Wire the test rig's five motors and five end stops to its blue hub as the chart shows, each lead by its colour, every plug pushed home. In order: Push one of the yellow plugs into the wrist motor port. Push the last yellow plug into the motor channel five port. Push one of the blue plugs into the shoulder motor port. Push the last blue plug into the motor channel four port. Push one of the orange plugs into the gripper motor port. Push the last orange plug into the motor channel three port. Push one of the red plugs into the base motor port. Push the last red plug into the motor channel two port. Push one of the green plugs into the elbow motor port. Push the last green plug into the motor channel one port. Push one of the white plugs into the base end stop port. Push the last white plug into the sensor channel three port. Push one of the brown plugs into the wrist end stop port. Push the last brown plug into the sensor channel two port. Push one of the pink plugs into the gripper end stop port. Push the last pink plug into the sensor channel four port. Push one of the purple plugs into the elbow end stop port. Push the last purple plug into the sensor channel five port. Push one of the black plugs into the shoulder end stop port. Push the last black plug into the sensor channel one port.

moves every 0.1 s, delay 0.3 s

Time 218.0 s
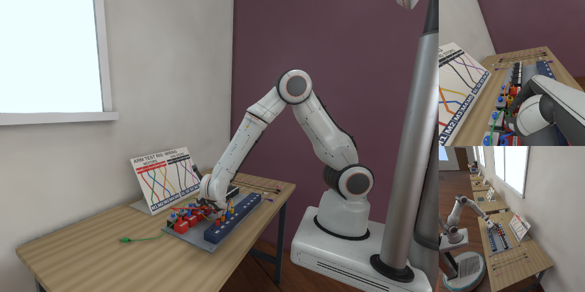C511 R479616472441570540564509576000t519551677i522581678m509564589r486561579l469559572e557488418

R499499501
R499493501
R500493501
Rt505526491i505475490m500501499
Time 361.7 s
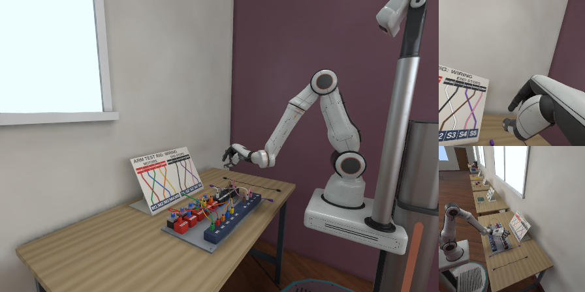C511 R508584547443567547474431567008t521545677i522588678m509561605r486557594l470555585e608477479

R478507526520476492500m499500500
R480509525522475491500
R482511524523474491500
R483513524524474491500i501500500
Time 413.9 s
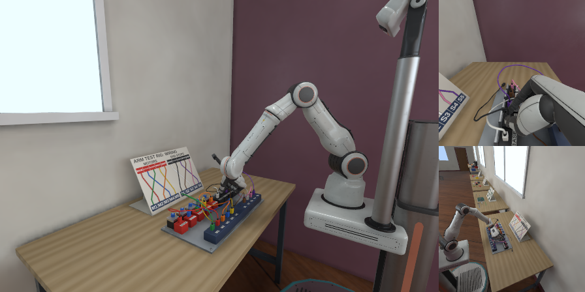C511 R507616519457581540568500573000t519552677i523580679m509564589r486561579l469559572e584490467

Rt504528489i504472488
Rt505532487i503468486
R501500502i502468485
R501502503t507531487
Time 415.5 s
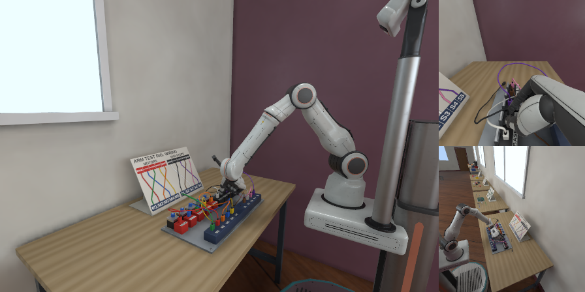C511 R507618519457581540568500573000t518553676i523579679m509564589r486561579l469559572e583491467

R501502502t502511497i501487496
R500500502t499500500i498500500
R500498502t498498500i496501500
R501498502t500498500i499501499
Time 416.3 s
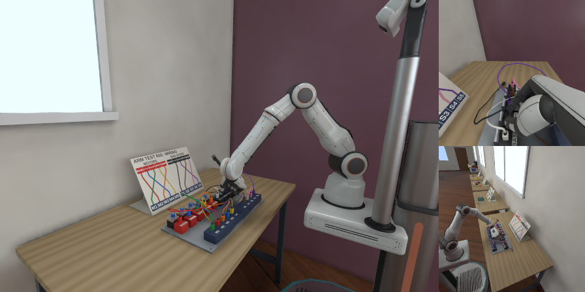C511 R507618519457582539568500573001t518550677i525582679m509564589r486561579l469559572e583491467

R510451494501500500500t502498500i498503500m500499510r500498505l502496507
R506445499503498501500t501501500m499500506r500498509l501498507
R501444506505494502500i499499499m499501506r500499507l501499505
R497461516510488504500m500500503r500499506l500501504
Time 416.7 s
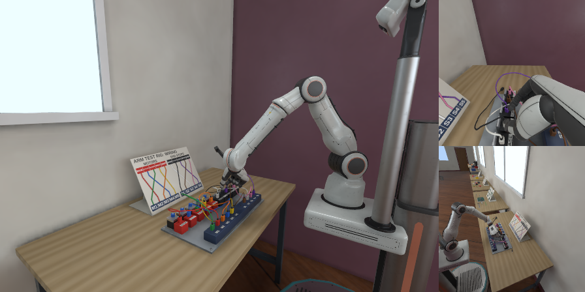C511 R510604516457581539568501574010t520544677i523589679m509563594r486559585l469557577e592485466

R495481523515483507500m500500503l501500502
R494492525517481508500m500500503l500500502
R495496523514481508500m500500503
R496497523512482508500i500499500
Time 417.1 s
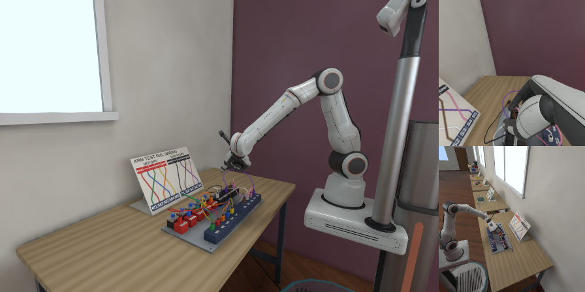C511 R510585520448575542557494582009t521545677i522589678m509562602r486557593l470556583e606477466

R497498523510483508500
R497499523507484507500
R497500523504484506500
R498500523502484505500
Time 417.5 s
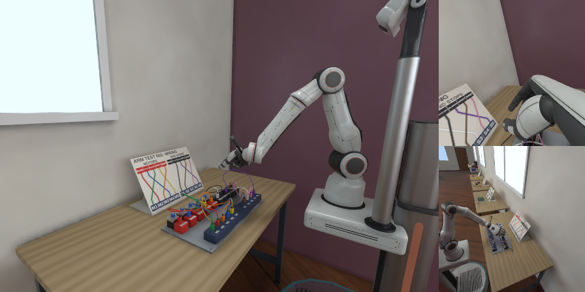C511 R506582531430560538534481592009t521545677i522588678m509562605r486557594l469555585e610476469

R500500523500485503500
R500500523499486502500
R501500522499486501500
R501501522499486500500
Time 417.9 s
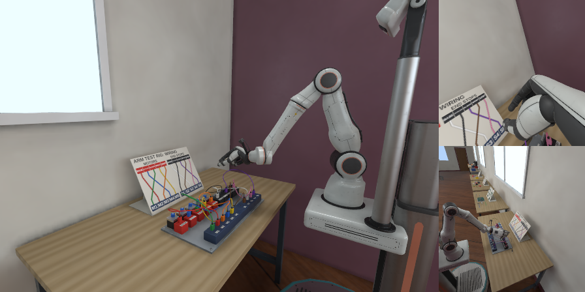C511 R504582540418553523512477597008t521545677i522588678m509562605r486557594l469555585e612476475

R502500522499486499500
R503501521499486496500
R505501521499486494500
R505501520500487493500
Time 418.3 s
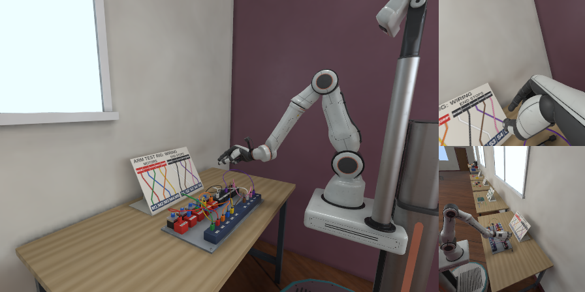C511 R503582548415552504492479597008t521545677i522588678m509562605r486557594l469555585e614476482

R506501519502487491500
R507502518504488490500
R508502517505488488500
R508502515506488486500
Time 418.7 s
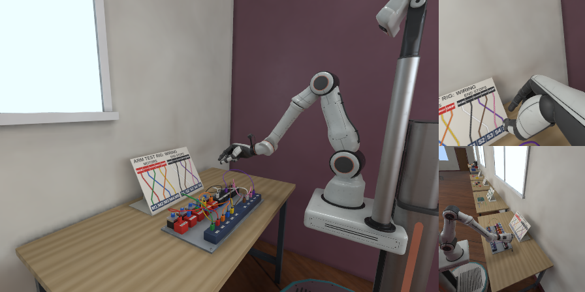C511 R504583555419557488473481594008t521545677i522588678m509562605r486557594l469555585e616477489

R508501514508489486500
R509503513510489485500
R510504511512489484500
R510504510513490484500
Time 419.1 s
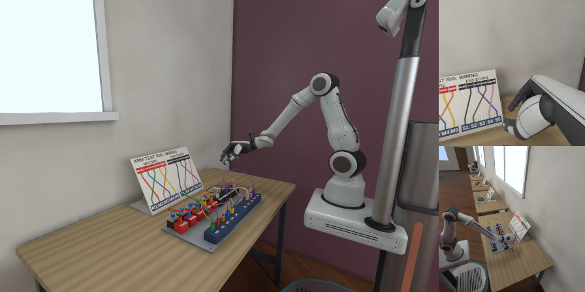C511 R508585561434571478452483586008t521545677i522588678m509562605r486557594l469555585e618477492

R510506509514490483500
R510509508514491483500
R510511507515491484500
R509521506513492486500
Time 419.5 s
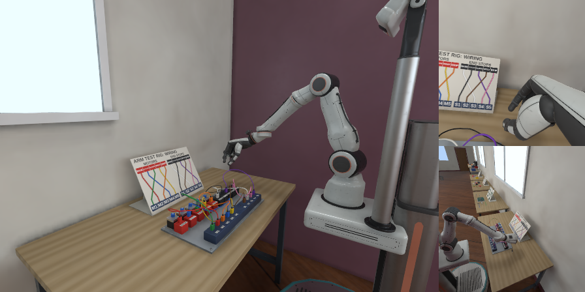C511 R514588567459590482433484573008t521545677i522588678m509562605r486557594l469555585e619477493

R507538504510494490500
R504544502506497494500
R502539500
R501523499
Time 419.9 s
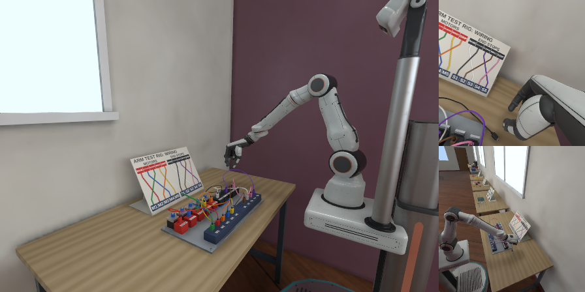C511 R519597571482598496422488561008t521545677i522588678m509562605r486557594l469555585e616478494

R502508499
hold
hold
hold
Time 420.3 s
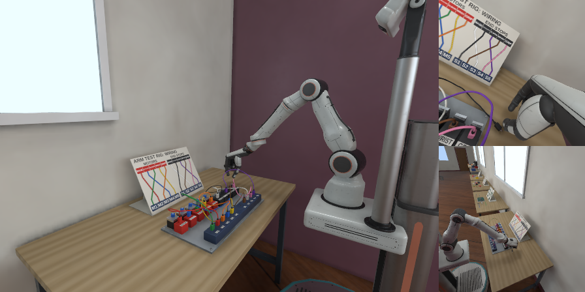C511 R520611571486599499420490559008t521545677i522588678m509562605r486557594l469555585e610482500

hold
R500499499
R500499498
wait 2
R501502500t500499500i499501500
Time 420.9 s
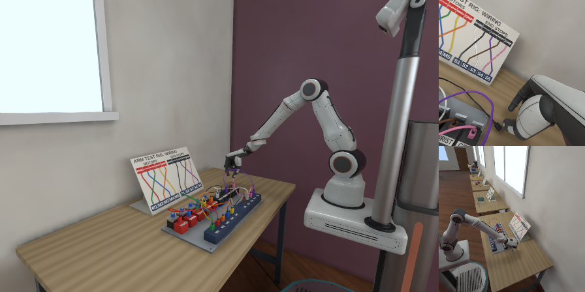C511 R520611571486599499420489560008t521545677i522588678m509562605r486557594l469555585e610482500

R501516500t500498500i499502500
R502531500500499499500
R502538500
R501534501
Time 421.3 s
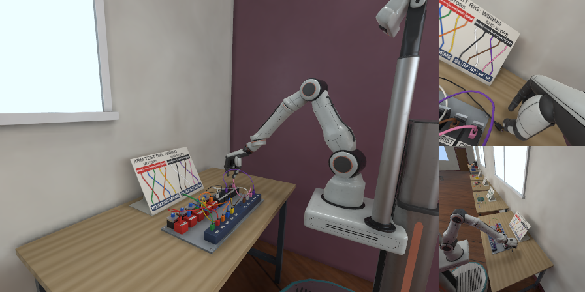C511 R520612571486599499420489560009t521545677i522588678m509562605r486557594l469555585e610482500

R501527500501500501500
R501520500t501500500
R501510500
R502504500
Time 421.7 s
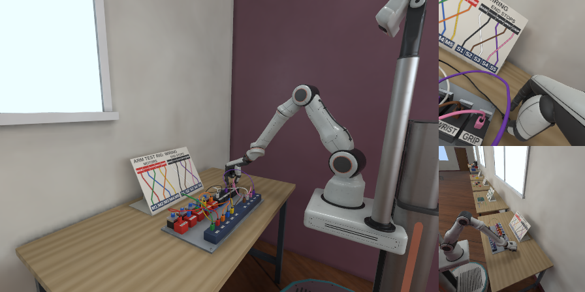C511 R520628571487599499420491559011t521543677i522589678m509562605r486557594l469555585e604488506

Rt500499500
hold
Rt499500500i500499500
Rt499502501i500496501
hold
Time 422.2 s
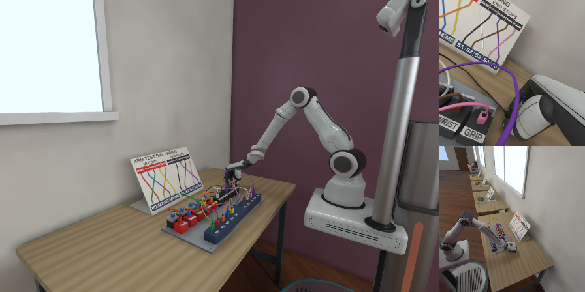C511 R520631571487599499420490559010t522544676i522589678m509562605r486557594l469555585e602491509

Rt500503501i501494500
R500504500t499505500i501492500
Rt500506500
Rt500507499i501493499
Rt500505499
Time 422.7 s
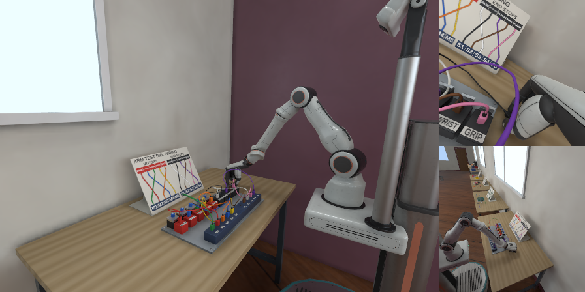C511 R520631571487599499420490559007t522545677i522585679m509562605r486557594l469555585e602491509

Rt500511497i501490497m500500498r500500498l501500498
Rt501518494i503484494m500499495r500500496l501501496
Rt501521493i503483493r500500496
Ri503483494m500500495r500500496l501501496
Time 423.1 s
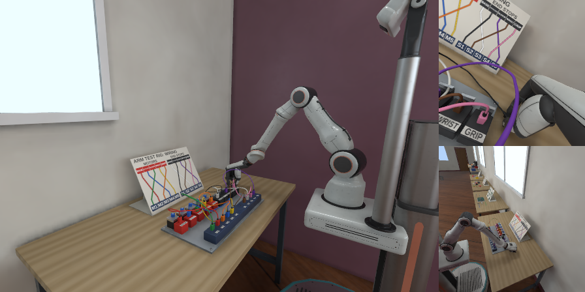C511 R520630571487599499420490559003t522546678i523579679m509562605r486557594l469555585e602491509

Rt502520494m500500495r500500496l501501496
Rr500501496
Rm500500496r500501496l500501497
Rm500500496r500501496l500501497
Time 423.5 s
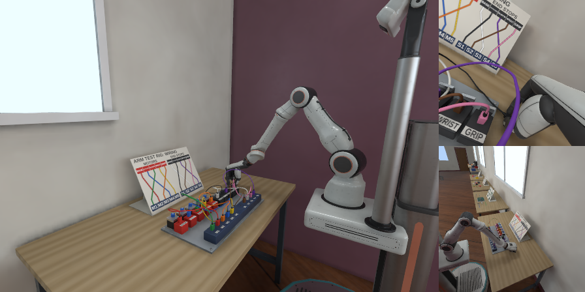C511 R520631571487599499420490559000t521548677i523577678m509561600r486557590l470556581e602491509

hold
R499502501501499500500t504521494i503481493m500501496r499501497l500501497
R495495505502494501500t504523493i503480492r499501497
R489488509504487501500m500501497r499502498l500501498
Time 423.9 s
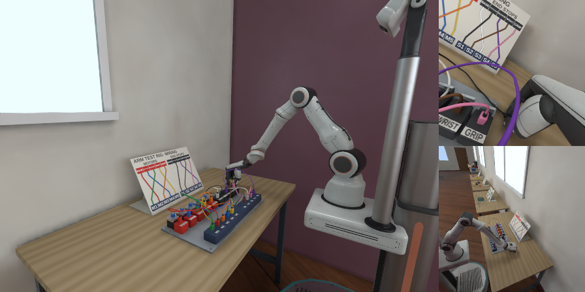C511 R520631571487599499420490559000t521548677i523577678m509562594r486558584l470558576e602491509

R484484513506480501500m500501498r500502498
R482485515508476500500
R481490517508473500500
R481494517508472501500
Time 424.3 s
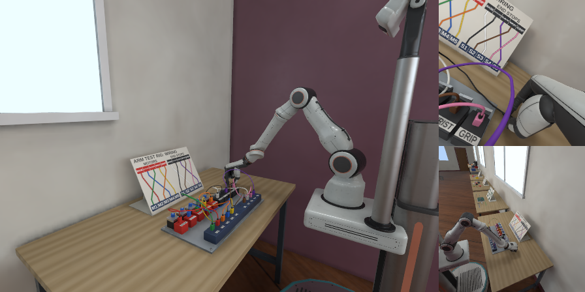C511 R517629573487599501414488550000t520549677i523577678m509563590r486559580l469559573e602491510

R481496518508471501500
R481496518508471501500t506524492r499501500
R481496517508472501500
R481496517508472501500
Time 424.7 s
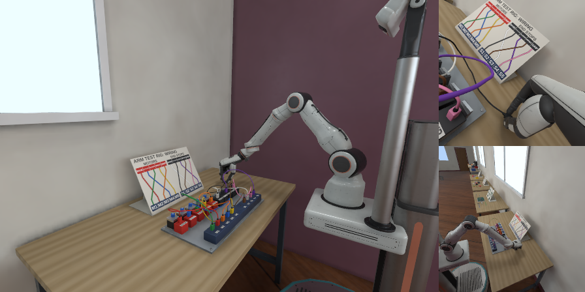C511 R509624581486599508402485512000t520549677i523577678m509564589r486560579l469559572e600498517

R484499516507477501500
R487504513505484501500
R489508510503489501500
R489510509502492501500
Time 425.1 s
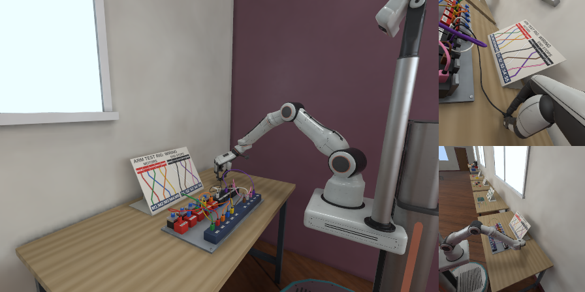C511 R501623588482598513405486472000t520549677i523577678m509564589r485561580l469559572e595510526

R490512509502493501500
R490511508502494501500
R494507505
R498502502501499501500
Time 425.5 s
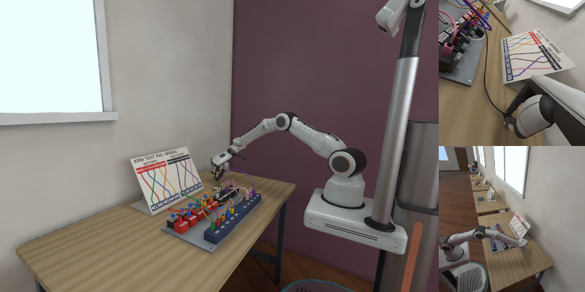C511 R495625594479597515414489450000t520549677i523577678m509564589r485561580l469559572e591523532

hold
hold
R500500499t506520494i503483494
Rt502508498i501493498
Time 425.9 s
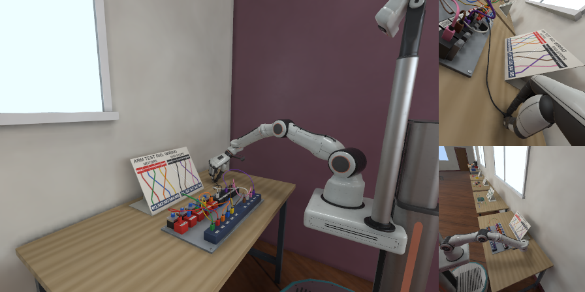C511 R492630597477596515418490443000t521549677i523577678m509564589r485561580l469559572e589531535

R501500499t500499500i500501500
hold
R501499500t500499500i500501500
R500497500t500498500i500502500
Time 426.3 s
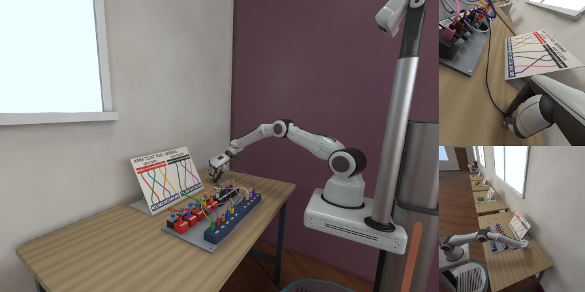C511 R492630597477596516418490443001t521548677i523577679m509564589r485561580l469559572e589531535

R500487500t500496499i499505499m500500501r500500501l500500501
R500476501502501501500t500494500i498511499m500500503r500498506l500500504
R496470507510503507500t501497500i499508500m500498510r500498505l501497507
R493470513518505513500t501501500m500499506r500498509l501498504
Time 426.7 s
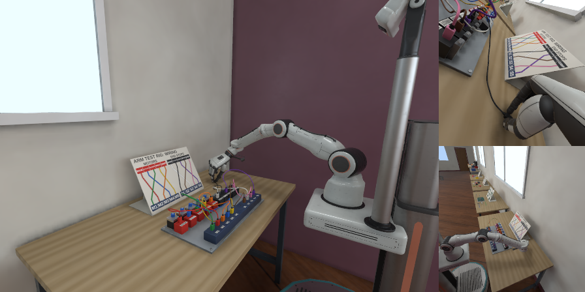C511 R492630598477596516418490443004t520546677i523579679m509564589r485561580l469559572e589531535

R492473516521506514500t501504500m499499509l501498506
R493478516521506513500m499500508r500499507l501499505
R493482515520506513500r500500503l501498504
R494483515519505513500r500499502l501500502
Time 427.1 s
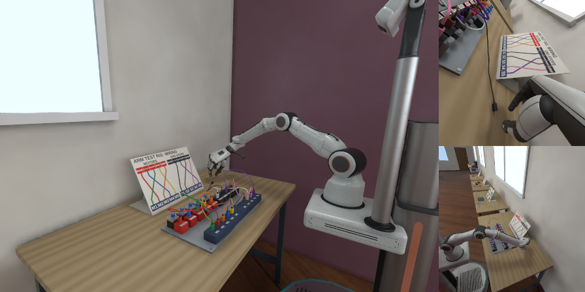C511 R489618602469590530417490445012t521542677i522589678m509562597r485558586l469557578e592519530

R495485514516505511500m500500501l501500501
R495488513514504509500m500500501r500500501
R496492509511503506500l500500501
hold
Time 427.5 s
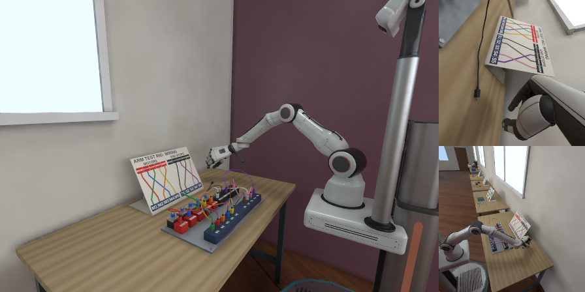C511 R486609610458571557414490450009t522545677i522589678m509562604r486557593l470555584e594509525

R500498500
R501498500501500501500
Rl501500500
hold
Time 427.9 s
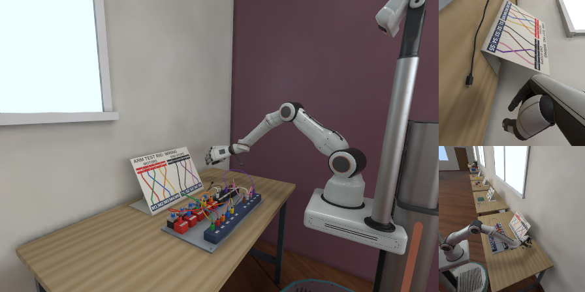C511 R484605615456558569413490452009t522545677i522589678m509562605r486557594l470556584e594508524

hold
R503506487497503499500t500498500i500501500
R506515474493506497500
R510523460490509495500
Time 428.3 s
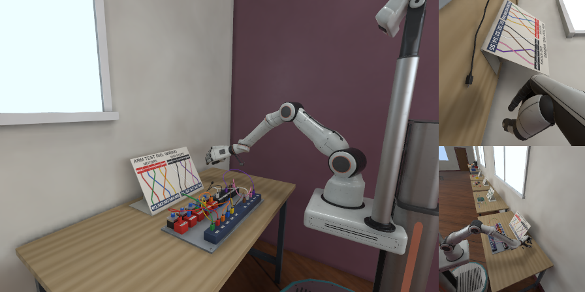C511 R484605615456557569413490452009t522545677i522589678m509562605r486557594l470556585e594508524

R512529454488511495500
R510533459490510495500
R507534471493507496500
R505531485496503497500
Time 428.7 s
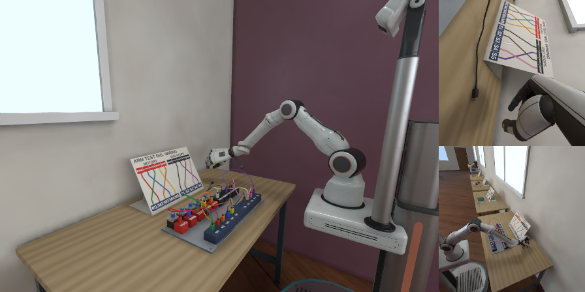C511 R486610608461563567410489458011t521543677i522589678m509562605r486557594l470556585e593505519

R503525495498501499500
R501518499
R501514499
R500506499
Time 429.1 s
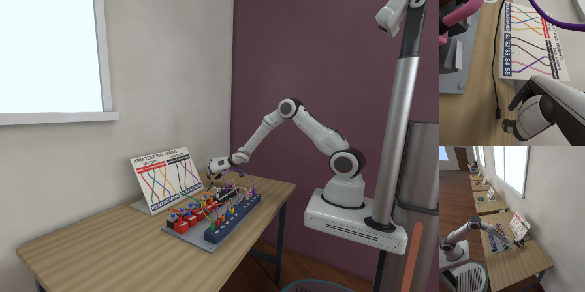C511 R490626592474574562405490472011t521543677i522589678m509562605r486557594l470556585e590505516

R501504499
Rt504499500
Rt505499500
R501503500t504503501i500496500
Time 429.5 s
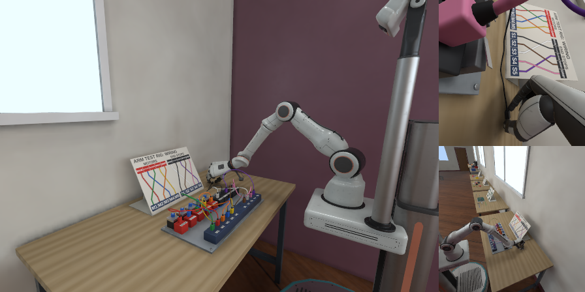C511 R490632592474574562405490472011t518543676i522589678m509562605r486557594l470556585e588508517

Rt504504501i501494500
Rt504505501i501494500
Rt504507500i501494500
Rt504507500i500494500
Rt504508499
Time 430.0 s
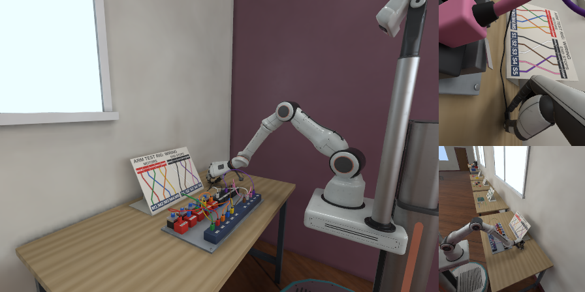C511 R490632592474574562405490472008t517544677i523586679m509562605r486557594l470556585e588508517

Ri500495498
Rt505512496i501489495m500500496r500500496l500500497
Rt506518494i503483493l501500496
Rt507519494i503484494m500500495r500500496
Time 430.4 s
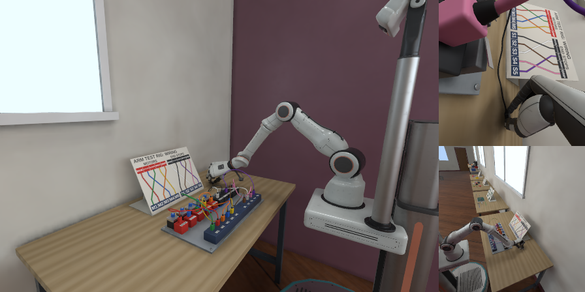C511 R490632592474574562405490472002t517548677i523581679m509562605r486557594l470556585e588508517

Rm500500495r500500496l501501496
Rr500500496
Rm500500496r500501496l501501497
Rm500500496r500501496l500501497
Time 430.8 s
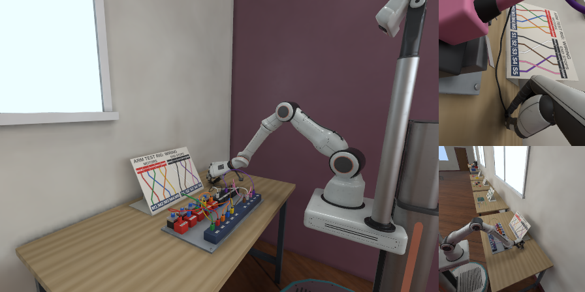C511 R489632592474574562405490472000t517550676i523578677m509562601r486557590l470556581e588508518

hold
R502500500t506520494i503483494m500500496r500501496l500501497
R501488502t506521493i503482493m500500496l500501497
R499472505i503481493m500501496r500501497
